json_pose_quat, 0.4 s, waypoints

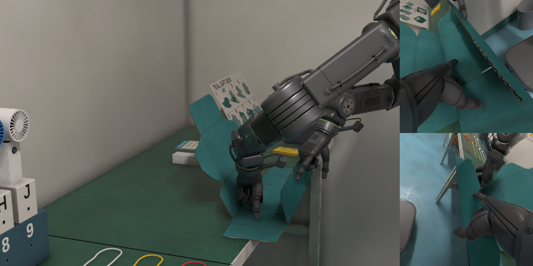R 315 -91 848, -4 -7 -100, 57 82 -8, 44, tips 19 18 105, 28 120 81, 4 30 61, -8 28 56, -17 28 52. L 421 118 804, -6 25 -97, -23 94 26, 57, tips 19 -7 106, 24 -124 76, 4 -30 61, -7 -28 56, -16 -28 53. Base. Camera -2 1522 1369, 36 -90 -24, -93 -37 -1
{"right": {"position": [0.315, -0.091, 0.848], "rotation": [0.010, -0.300, -0.953, 0.041], "gripper": 0.044, "thumb": [0.019, 0.018, 0.105], "index": [0.028, 0.120, 0.081], "middle": [0.004, 0.030, 0.061], "ring": [-0.008, 0.028, 0.056], "little": [-0.017, 0.028, 0.052]}, "left": {"position": [0.421, 0.118, 0.804], "rotation": [0.015, 0.120, -0.984, -0.130], "gripper": 0.057, "thumb": [0.019, -0.007, 0.106], "index": [0.024, -0.124, 0.076], "middle": [0.004, -0.030, 0.061], "ring": [-0.007, -0.028, 0.056], "little": [-0.016, -0.028, 0.053]}, "base": [0.000, 0.000, 0.000]}

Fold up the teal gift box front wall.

{"right": {"position": [0.270, -0.151, 0.825], "rotation": [0.007, -0.299, -0.954, 0.025], "gripper": 0.047, "thumb": [0.019, 0.019, 0.105], "index": [0.019, 0.124, 0.077], "ring": [-0.008, 0.027, 0.057], "little": [-0.016, 0.028, 0.053]}, "left": {"position": [0.419, 0.123, 0.799], "rotation": [0.017, 0.119, -0.982, -0.143], "gripper": 0.042, "thumb": [0.020, -0.006, 0.105], "index": [0.023, -0.114, 0.088], "ring": [-0.008, -0.028, 0.056]}}
